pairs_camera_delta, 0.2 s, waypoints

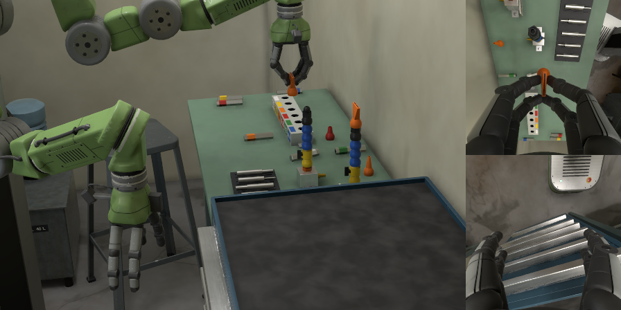R -167 186 1372, 4 91 41, 22 -41 89, 126, tips 18 -74 147, 18 74 147, -18 74 147, -18 -74 147. L 139 -186 1857, 4 91 41, -99 9 -9, 4, tips 18 10 146, 18 -9 146, -18 -7 146, -18 4 146. Base. Camera 835, -5 -91 -41

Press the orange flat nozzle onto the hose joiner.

R: position x=+0 y=+0 z=+0 rotation rx=+0.1 ry=+0.0 rz=-0.1 | L: position x=+27 y=+15 z=-69 rotation rx=-0.7 ry=+0.0 rz=+0.1 grip=-4 thumb thumb_x=+0 thumb_y=-15 thumb_z=-7 index index_x=+0 index_y=+21 index_z=-11 middle middle_x=+0 middle_y=+22 middle_z=-12 ring ring_x=+0 ring_y=-22 ring_z=-13 | base forward=+0 left=-1 turn_left=+0.0
